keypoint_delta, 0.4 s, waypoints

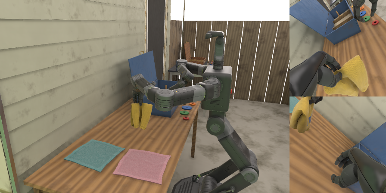R 214 573 1641, 0 100 1, -94 0 33, 29, tips 15 25 124, 21 69 125, 4 69 125, -13 70 122, -28 72 109. L -25 541 1468, 0 100 0, -3 0 -100, 2, tips 15 -41 122, 21 -58 125, 4 -58 124, -13 -55 122, -28 -56 110. Base. Camera 1572, 0 31 95, 100 -1 0

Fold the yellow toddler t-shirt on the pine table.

R489498512503500499493500497t500500500i500500500m500500500r500500500l500500500 L519501510504500505499500496t501493497i500506498m500501500r500499500l500500500 B500500500
